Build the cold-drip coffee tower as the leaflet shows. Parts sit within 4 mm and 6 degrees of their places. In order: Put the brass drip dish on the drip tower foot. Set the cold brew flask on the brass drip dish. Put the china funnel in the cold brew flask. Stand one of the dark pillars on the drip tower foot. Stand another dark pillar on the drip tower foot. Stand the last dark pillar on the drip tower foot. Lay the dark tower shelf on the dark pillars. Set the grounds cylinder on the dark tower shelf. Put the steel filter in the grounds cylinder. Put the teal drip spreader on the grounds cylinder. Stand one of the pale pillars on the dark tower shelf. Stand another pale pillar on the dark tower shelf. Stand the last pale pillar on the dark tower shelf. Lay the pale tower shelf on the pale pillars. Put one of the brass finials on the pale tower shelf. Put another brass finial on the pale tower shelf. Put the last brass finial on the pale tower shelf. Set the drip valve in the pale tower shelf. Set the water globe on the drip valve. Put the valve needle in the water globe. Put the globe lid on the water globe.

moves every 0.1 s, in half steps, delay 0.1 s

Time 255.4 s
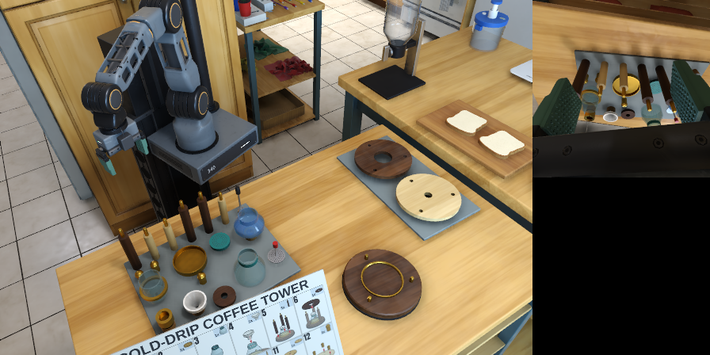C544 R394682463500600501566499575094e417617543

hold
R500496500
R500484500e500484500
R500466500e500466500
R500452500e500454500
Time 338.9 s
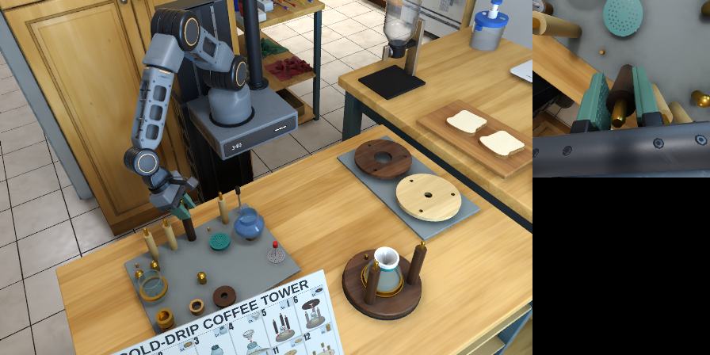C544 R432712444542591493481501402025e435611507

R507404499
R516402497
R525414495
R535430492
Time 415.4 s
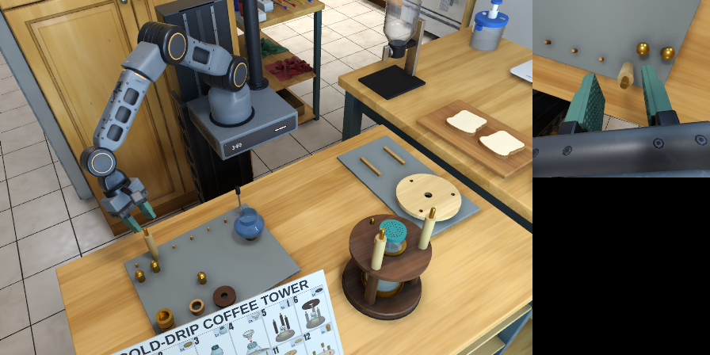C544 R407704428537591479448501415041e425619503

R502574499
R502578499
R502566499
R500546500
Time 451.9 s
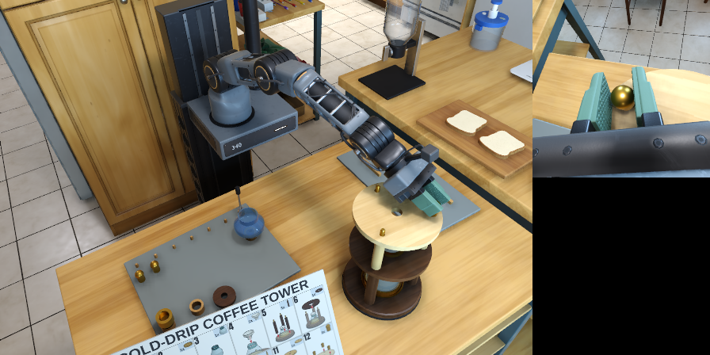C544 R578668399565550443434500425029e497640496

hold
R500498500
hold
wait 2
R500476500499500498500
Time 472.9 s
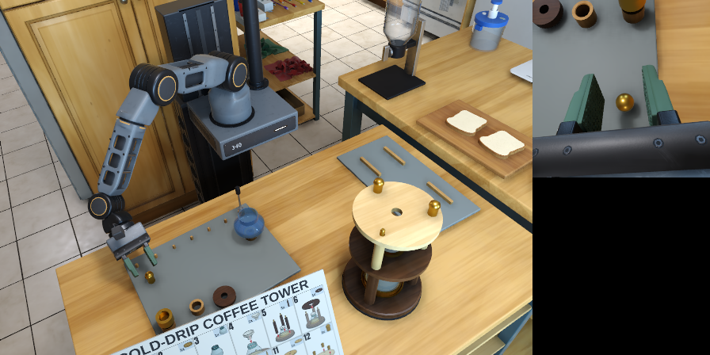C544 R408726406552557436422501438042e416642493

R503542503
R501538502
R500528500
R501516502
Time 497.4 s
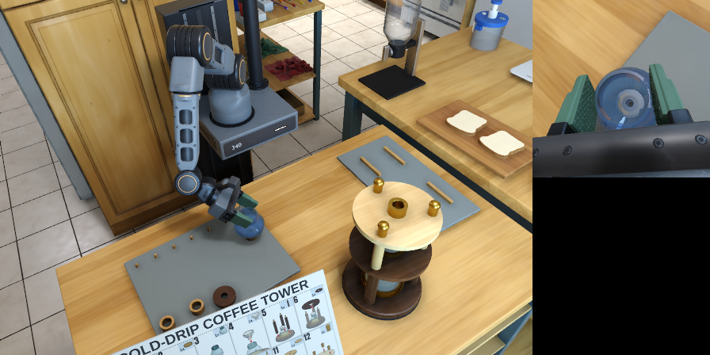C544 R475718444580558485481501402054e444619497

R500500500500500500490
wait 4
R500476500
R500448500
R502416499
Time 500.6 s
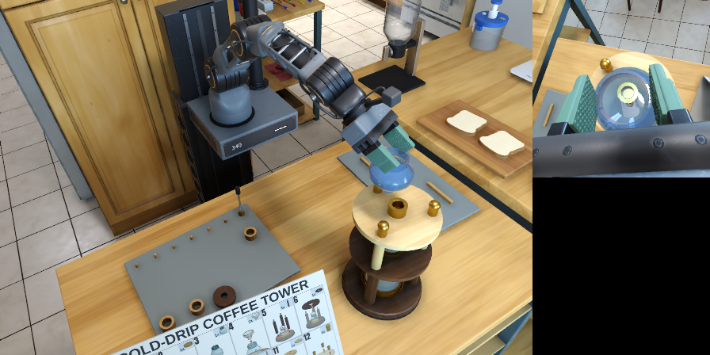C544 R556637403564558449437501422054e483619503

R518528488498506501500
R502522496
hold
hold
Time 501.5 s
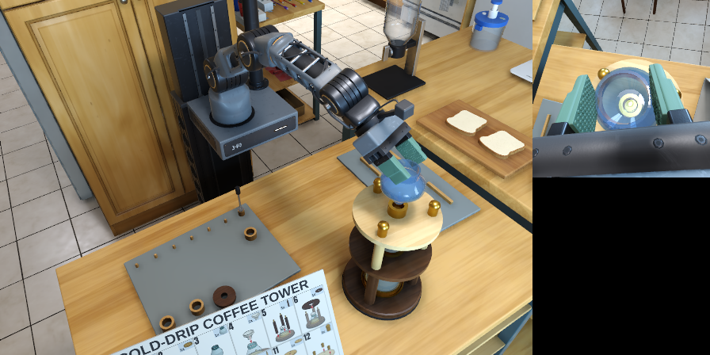C544 R560643401562558446434501425054e487624500

R500516500
R500514500
hold
hold
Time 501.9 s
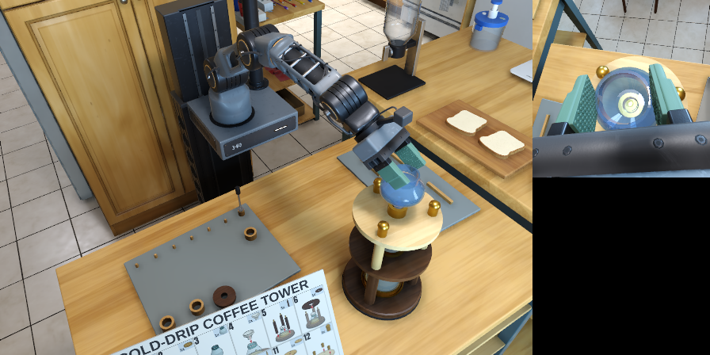C544 R560647401562558447434501425054e487624500

hold
hold
R500506500
R500512500
R498516501
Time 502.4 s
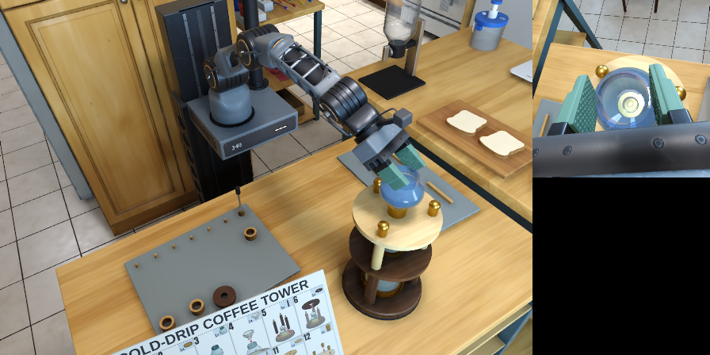C544 R560647401562558447434502425054e487624500

R498514501
hold
R500502500
hold
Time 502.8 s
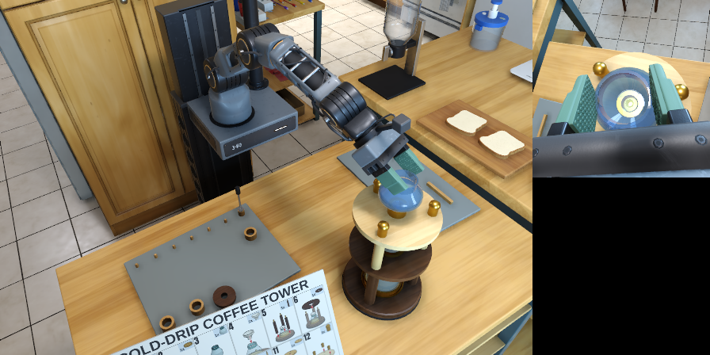C544 R560650401562558447434501425054e486624500

hold
R500502500500500500515
hold
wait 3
R500498500
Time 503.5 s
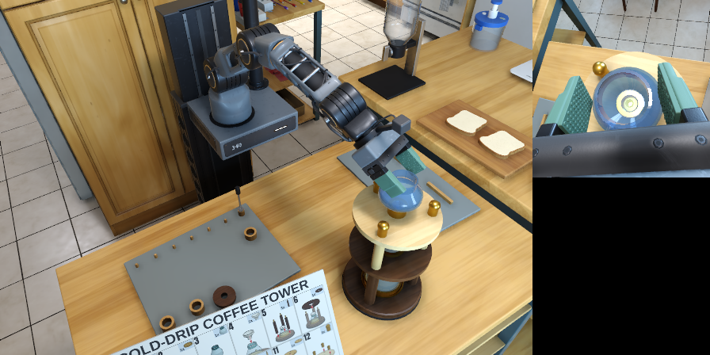C544 R560650401562558447434502425069e486624500

hold
hold
hold
R500476500
R497452503500500500464
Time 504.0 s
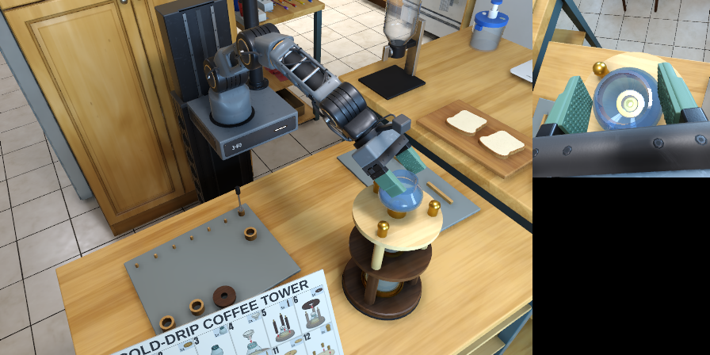C544 R560650401562558447434501425069e486624500

R483448511499500498500
R465464524497498497500
R444496539498498494500
R427526550496496495500
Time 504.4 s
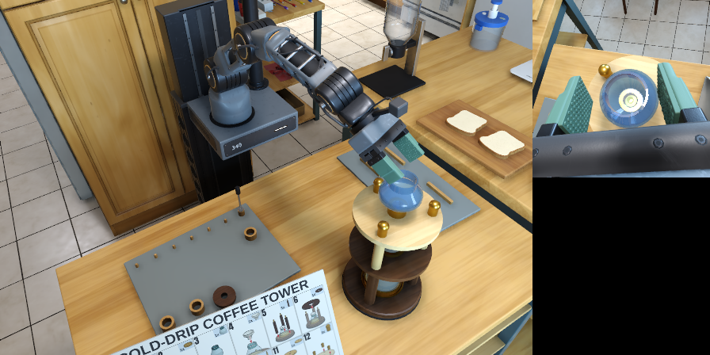C544 R557642403563557447434501425064e484619503

R417544556497496497500
R415546557497496497500
R415548557497496497500
R415548557496496495500
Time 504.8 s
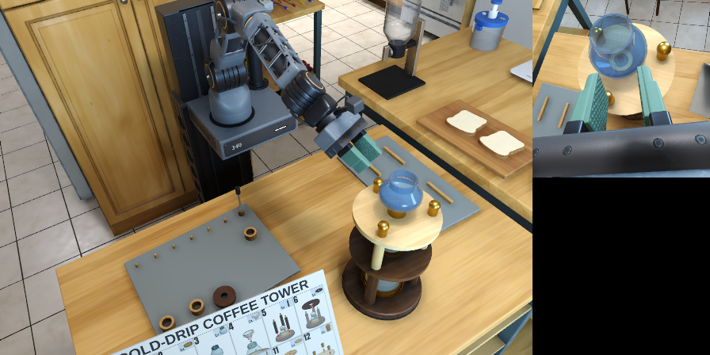C544 R541648414566553447436502423033e473605516

R416548559496496495500
R416548559496494495500
R418548558497494497500
R417548556499494496500
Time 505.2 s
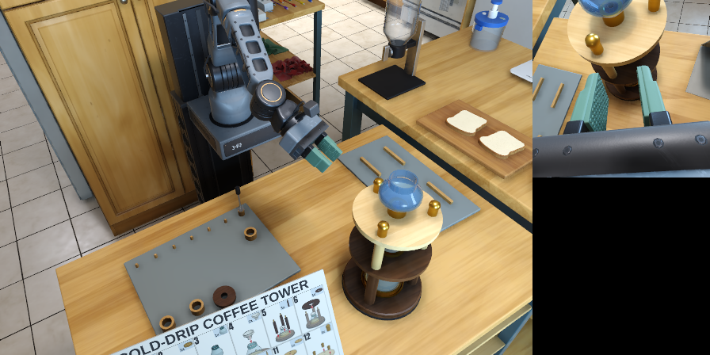C544 R525656425569549447438502422033e464598526

R415548557498496494500
R416546559496496495500
R416548559496494495500
R418548558496494495500
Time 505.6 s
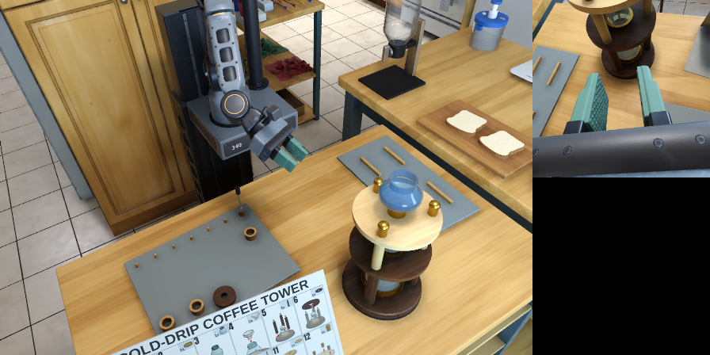C544 R505667439572545447440502420033e458595532

R415548557498494494500
R415546557498494494500
R413548559498494494500
R416550559496494495500
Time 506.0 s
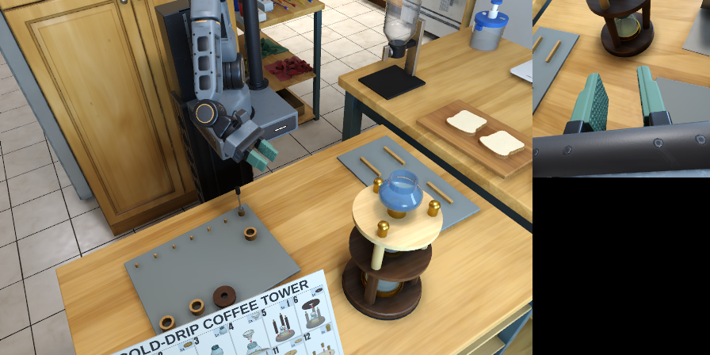C544 R488677451576540449443502418033e453595534

R422552554496496495500
R431560549498496494500
R447572536499494496500
R464580525499494496500
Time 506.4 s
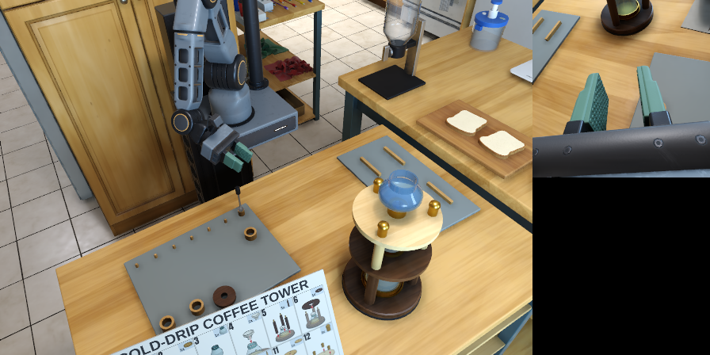C544 R472687462578536449445501416033e446597529

R482572512
R494558505
R498534501
R498514501500500500500
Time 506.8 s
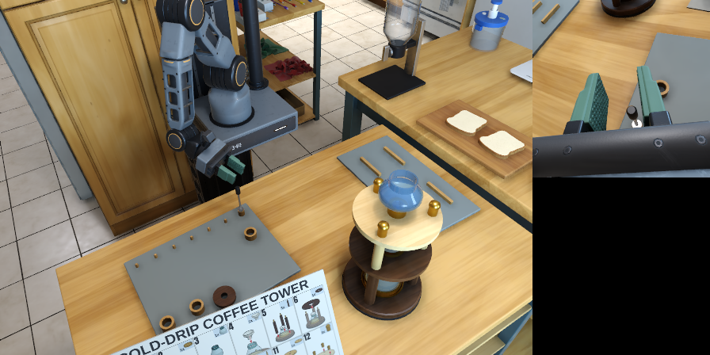C544 R467701466580534451447501415033e438605515

hold
hold
R499514496
R496528495
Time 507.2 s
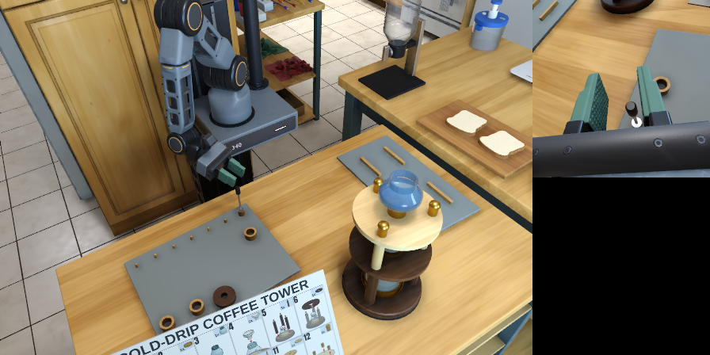C544 R467703466580534451447501415033e437606514

R496540495
R497542500
R500536500
R500526500
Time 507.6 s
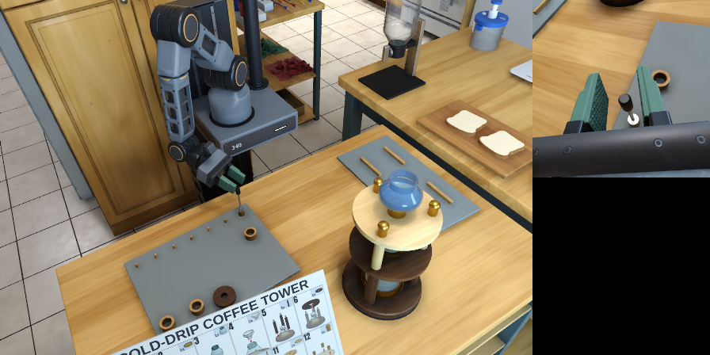C544 R466710465580534451448501415033e434611507

R500514500
R500506500
hold
R500500500500500500467
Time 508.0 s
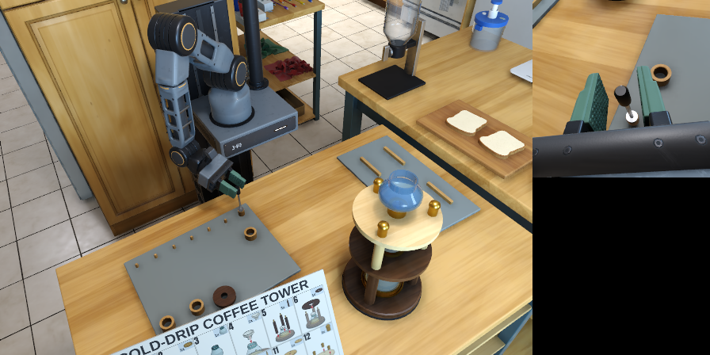C544 R466714465580534451447501415033e433614504

hold
hold
hold
hold
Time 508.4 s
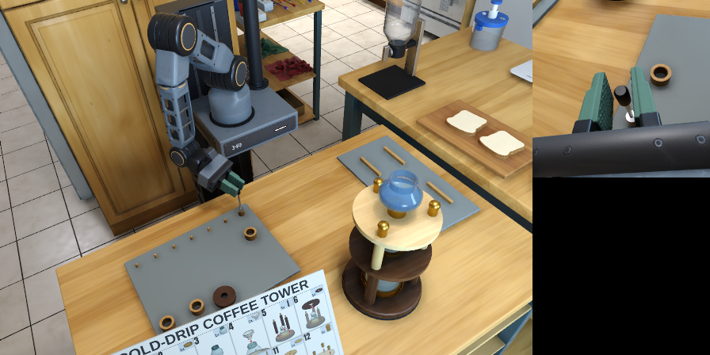C544 R466714465580534451447501415017e433614504

hold
hold
hold
R500474500
R502446499
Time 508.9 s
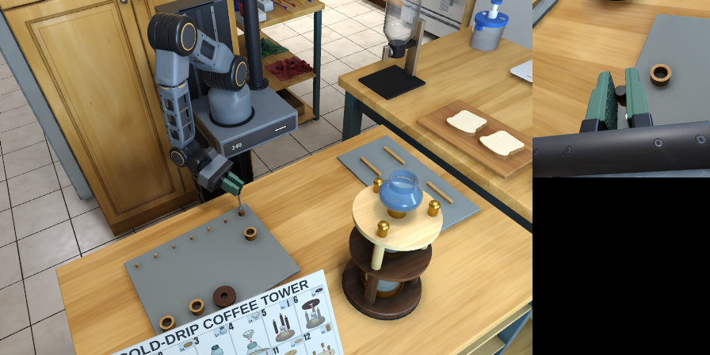C544 R466714465580534451447501415013e433614504

R509420495
R518408488
R540410473500502500500
R562420459
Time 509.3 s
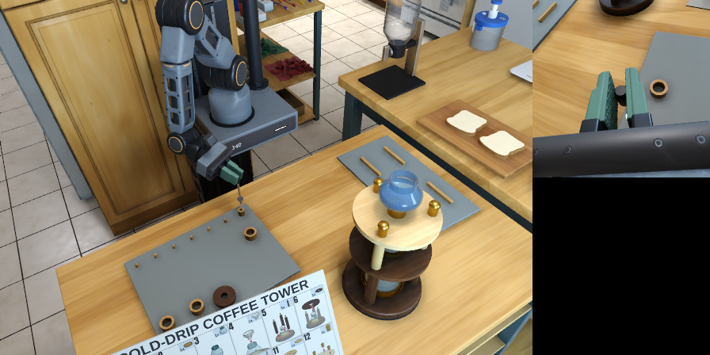C544 R467702464580534451447501415013e439604516

R576428450500504500500
R576428448
R574426449499504498500
R574428449499504498500
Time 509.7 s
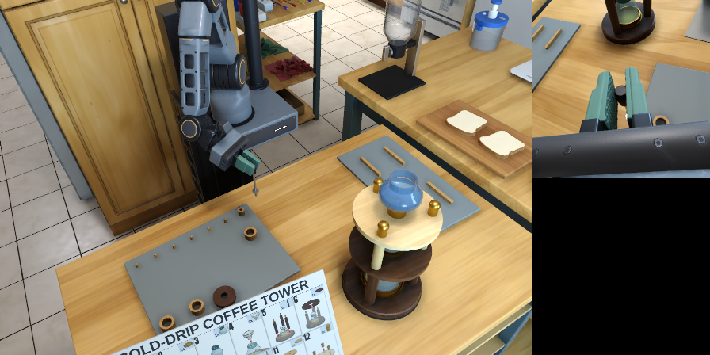C544 R480686456579535450446502416013e450597527

R576430448500504500500
R576428448500504500500
R574428449497504500500
R573430447497506500500
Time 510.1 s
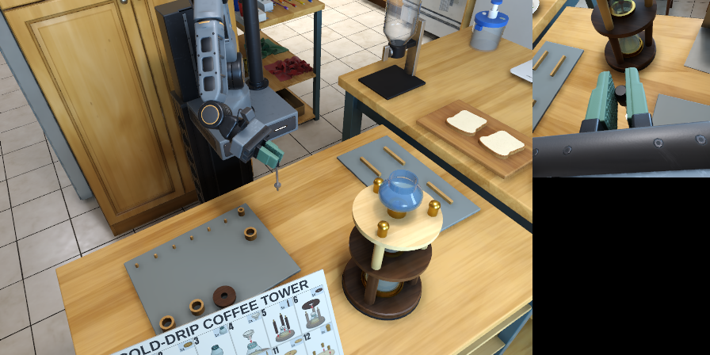C544 R498669444578535447444502417013e456595532

R573430447
R574430449500504500500
R574430449500504500500
R575430446500504500500
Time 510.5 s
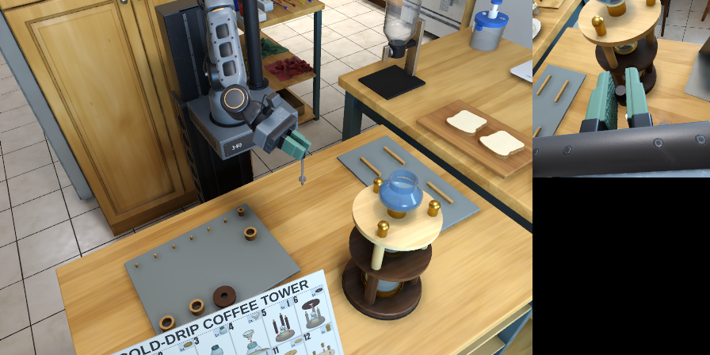C544 R513654433576534445441501419013e459595532

R575430446500504500500
R575430446500504500500
R573430447500506500500
R573432447
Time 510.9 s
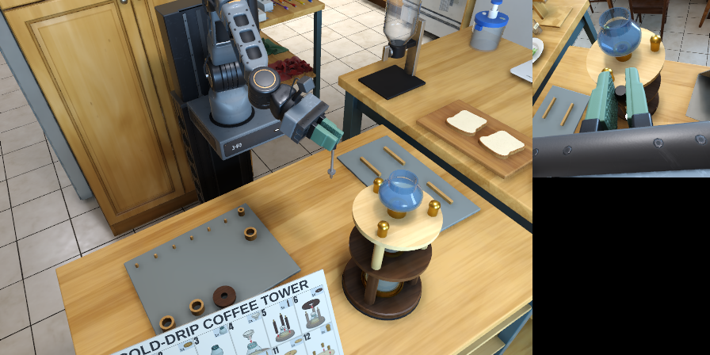C544 R529640423575535443439501421013e464597527

R575430446498504501500
R575432446498504501500
R573432447499504498500
R573436447499504498500
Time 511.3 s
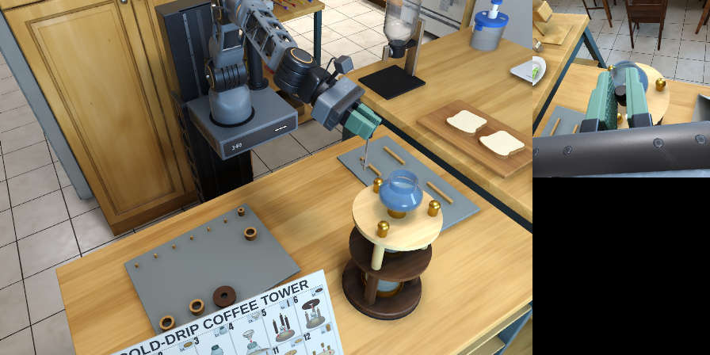C544 R544625412573535441437501422013e472603518

R564452452500504500500
R552474460498504501500
R532506473498504501500
R513526487
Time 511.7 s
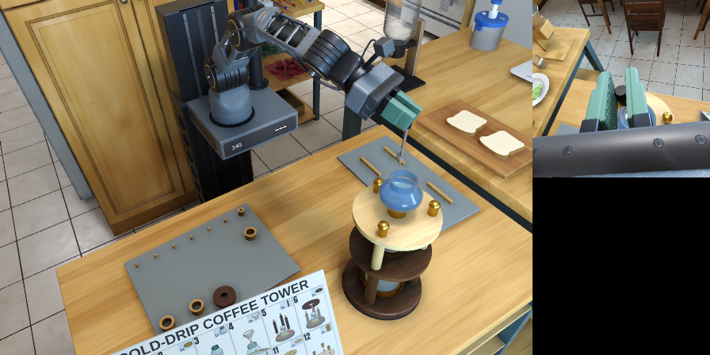C544 R557615404572535440435501424013e482616505

R502522496
hold
R500504500
R500502500
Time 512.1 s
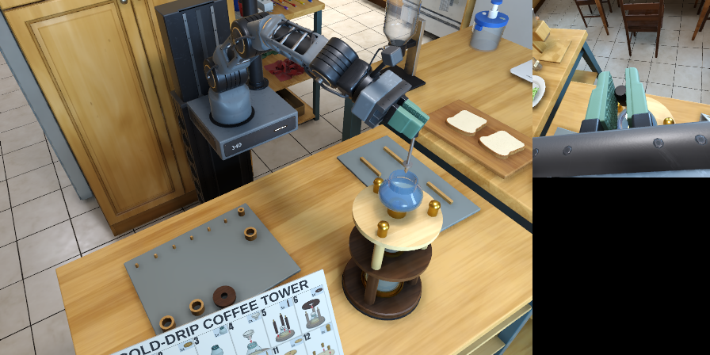C544 R560618401571535438434500425013e484618504

R500502500
R499518498502500499500
R499538498
R497550500
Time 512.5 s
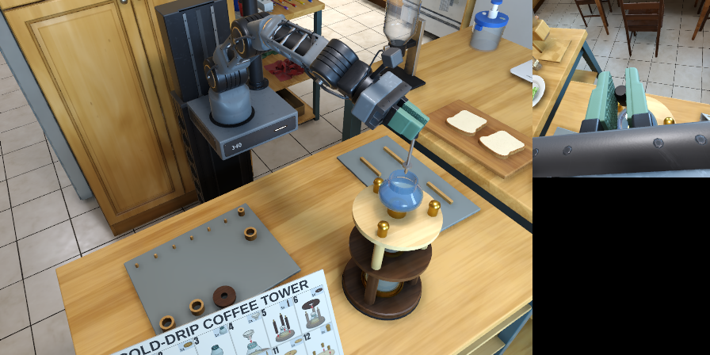C544 R560618401571535438434500425013e483618504

R497554500
R498558501
R500556500
R500546500
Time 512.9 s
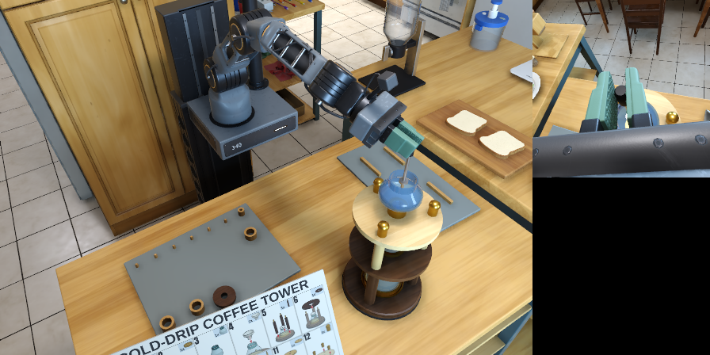C544 R559629401571535439434501425013e483616505

R500536500
R500526500
R500522500
R500520500
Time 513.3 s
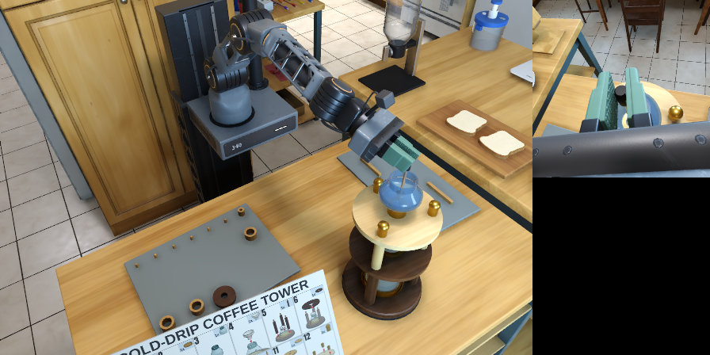C544 R559638401571535438434501425013e483616505

R500520500
R500512500
hold
hold
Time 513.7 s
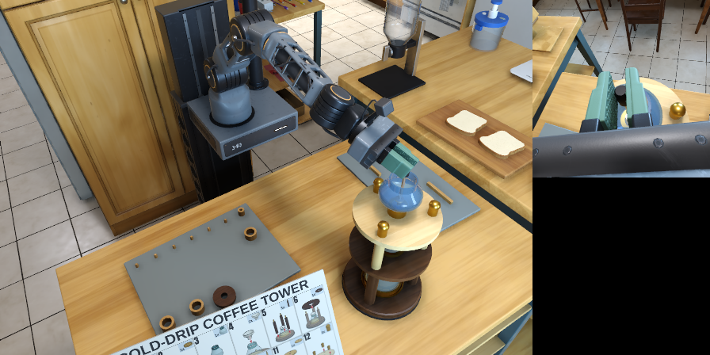C544 R559642401571535439434501425013e483616505

R500506500
R500510500
R500514500
R500512500
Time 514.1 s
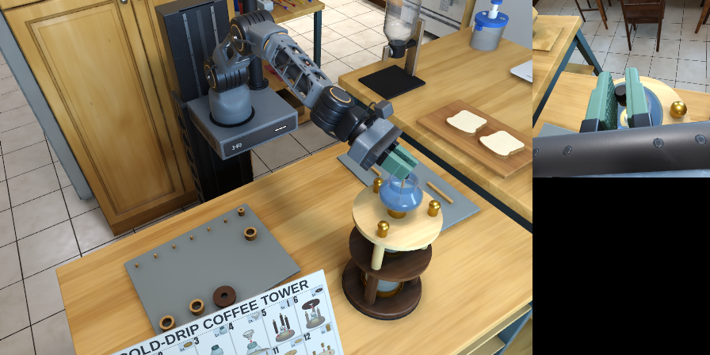C544 R559643401571535439434501425013e483617505

R500508500
hold
R500504500500500500500
hold
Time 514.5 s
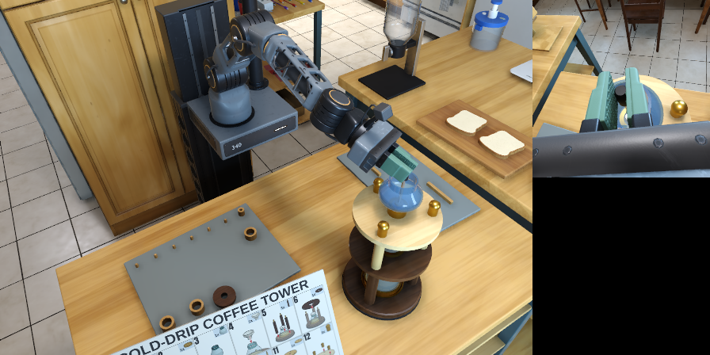C544 R559645401571534438434501425013e483617505

hold
R500504500500500500510
hold
hold
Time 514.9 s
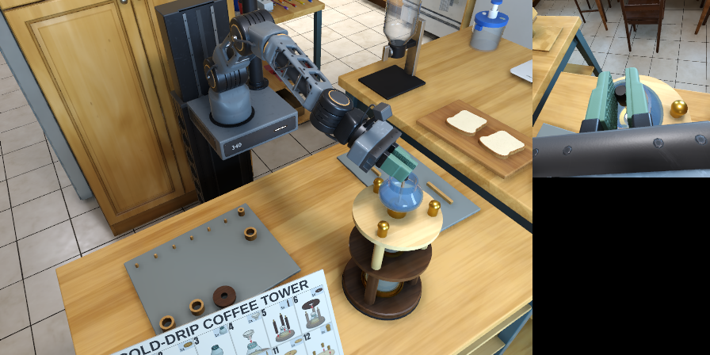C544 R559645401571534438434501425013e483617505

hold
hold
hold
R500474500
R500446500
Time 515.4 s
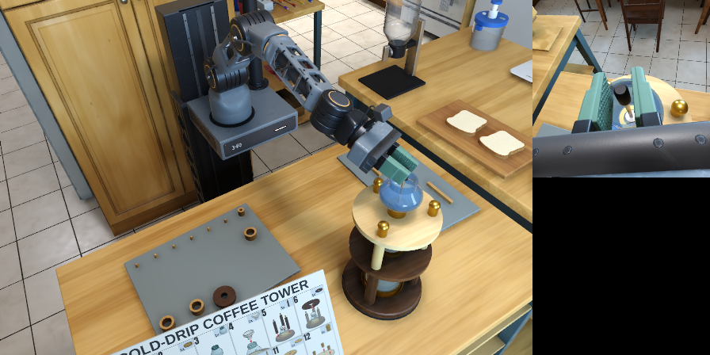C544 R559645401571534438434501425023e483617505

R500416500
R500400500
R499390498
R496392501
